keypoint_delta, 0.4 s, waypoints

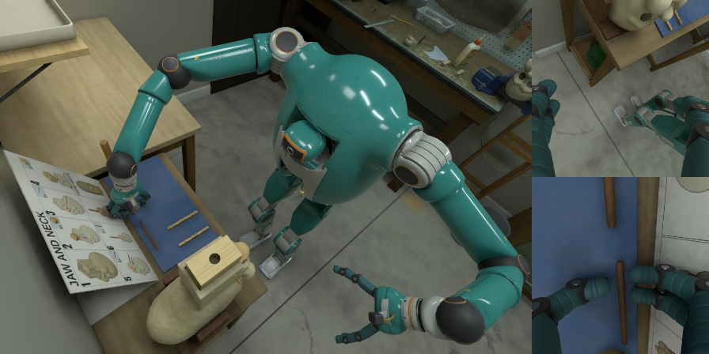R -279 887 437, -7 100 -5, -76 -9 -64, 17, tips 0 -17 130, 12 17 130, -12 16 131. L 311 654 129, -55 80 24, -8 -33 94, 126, tips 0 75 145, 12 -74 147, -12 -74 147. Base. Camera 1620, 16 80 57, 98 -20 0

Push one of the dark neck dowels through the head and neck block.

R500506499497499498504500503t500500500i500500501m500500500 L500500500 B500500500
